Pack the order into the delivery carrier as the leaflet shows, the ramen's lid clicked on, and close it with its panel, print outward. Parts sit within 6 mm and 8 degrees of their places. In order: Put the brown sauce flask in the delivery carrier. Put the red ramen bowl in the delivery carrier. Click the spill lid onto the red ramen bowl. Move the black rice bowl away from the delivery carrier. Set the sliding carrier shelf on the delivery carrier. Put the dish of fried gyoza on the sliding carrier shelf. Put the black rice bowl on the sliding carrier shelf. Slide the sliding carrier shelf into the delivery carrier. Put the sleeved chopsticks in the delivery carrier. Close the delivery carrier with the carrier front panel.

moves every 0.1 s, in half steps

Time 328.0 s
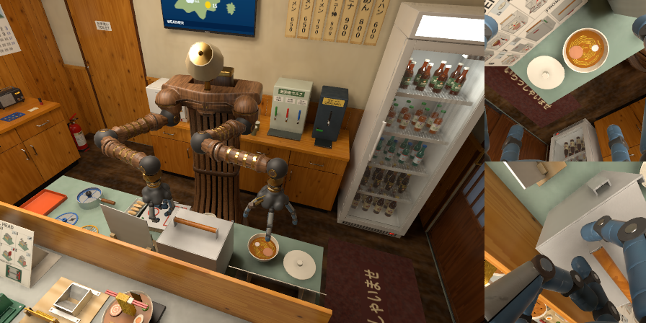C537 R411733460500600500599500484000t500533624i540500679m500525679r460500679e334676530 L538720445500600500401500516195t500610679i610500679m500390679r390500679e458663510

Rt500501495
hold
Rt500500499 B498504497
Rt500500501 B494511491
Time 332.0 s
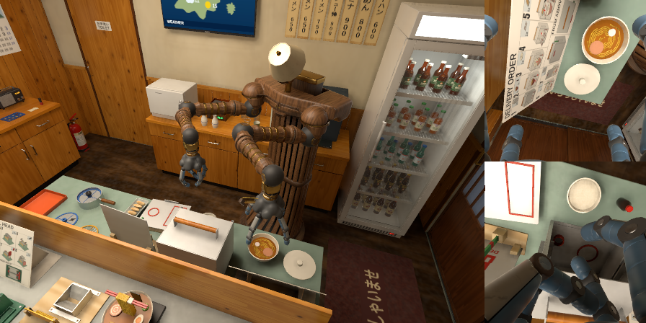C537 R442736520499600495565497424000t500534622i540500679m500525679r460500679e420677625 L534718432500600500427500569195t500610679i610500679m500390679r390500679e507663532

R553558469476518503500 L578458517500472500500e512482484
R557572468472520501500 L583452528500466500500e510476494
R554578471469522501500 L580450539500466500500e507478499
R550580478467522499500 L574450545500466500500e506482500
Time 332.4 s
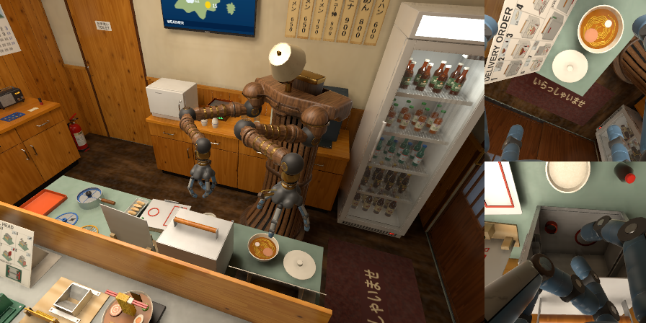C537 R453753512495597475552481417000t500534622i540500679m500525679r460500679e419688627 L552708439499600500413499549195t500610679i610500679m500390679r390500679e509657532

R545580482468522496500 L571450547502466499500e506486500
R545580487468520496500 L568454547502466499500e506488498
R547576490468520496500 L565458544502466499500e506490495
R546572495468520494500 L562462541503466497500e506490495
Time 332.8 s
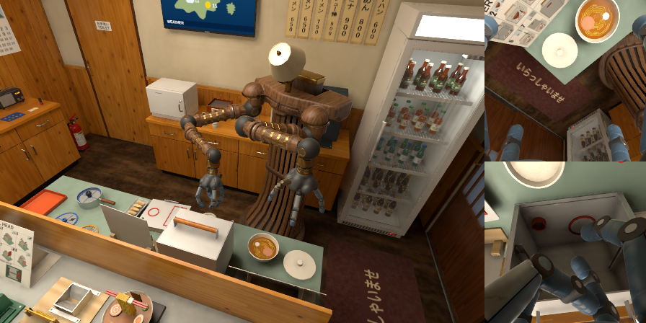C537 R463770508492589454538460416000t500534622i540500679m500525679r460500679e418705631 L566698449499600499403499524195t500610679i610500679m500390679r390500679e510653533

R547570499468518494500 L558468539503466497500e506494492
R546564504468518494500 L554472535502466499500e506498489
R545560509467518492500 L550476530502468499500e505504485
R546554513468516491500 L538482522502476499500e504506486
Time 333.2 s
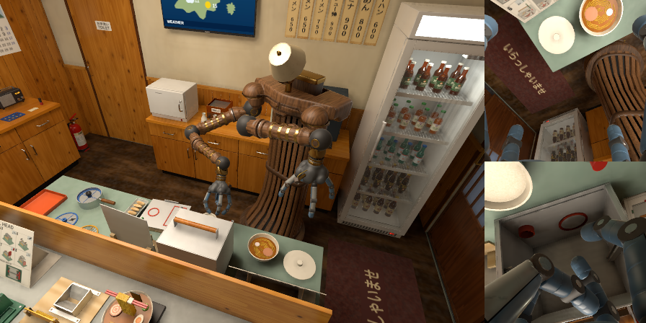C537 R473783508490576436524439424000t500534622i540500679m500525679r460500679e421727639 L577693456500600500400500500195t500610679i610500679m500390679r390500679e512651531

R546550519468516491500 L523490514502486499500e504504489
R547544523467516489500 L511496506502492499500e500504497
R546538526467516489500
R546532531467514489500
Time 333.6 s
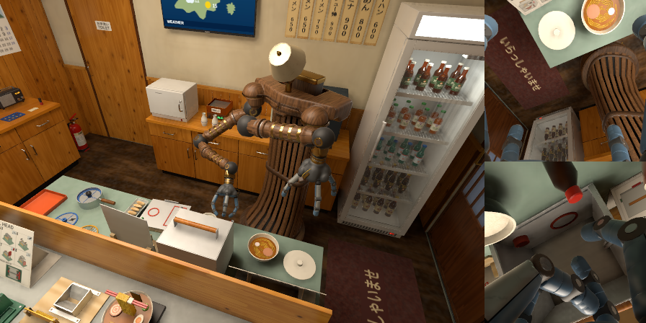C537 R483792513487560421510422439000t500534622i540500679m500525679r460500679e432754652 L579692457500600501400500494195t500610679i610500679m500390679r390500679e513651530

R547528536467512486500
R547520539467512486500e582592590 L503498503
R544516538468510488500
R538510531475508490500
